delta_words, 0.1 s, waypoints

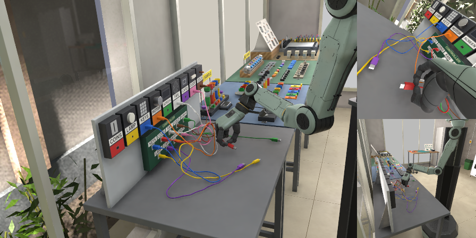R 156 660 1331, -12 99 6, -94 -9 -32, 0, tips 22 45 129, 30 62 130, 8 53 78, -13 51 70. Base. Camera 1550, -3 36 93, 100 8 0

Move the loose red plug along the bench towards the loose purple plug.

R up 9 near 52 tipnear 4 cw 6 tipright 6t501504498i495497498m500500505r500498505 B500500500
